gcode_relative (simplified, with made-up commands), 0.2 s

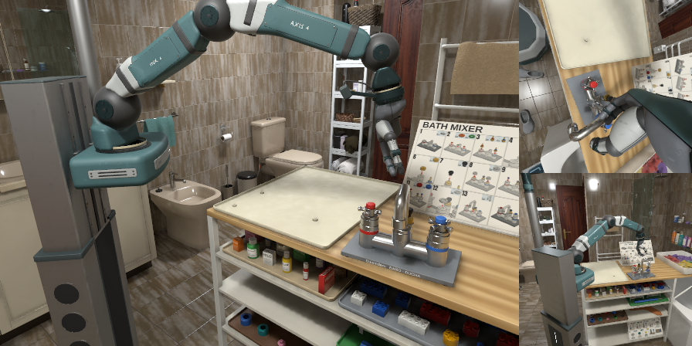R 695 -236 1131, 4 -64 -76, 35 73 -59, 36, tips 15 21 124, 24 72 125, 6 72 125. Base. Camera 358 -923 1359, 6 95 -31, 100 -8 -4

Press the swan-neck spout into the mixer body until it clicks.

G91 G1 X1.2 Y-0.9 Z0.1 A2.0 B-2.2 C-7.5 S35.8
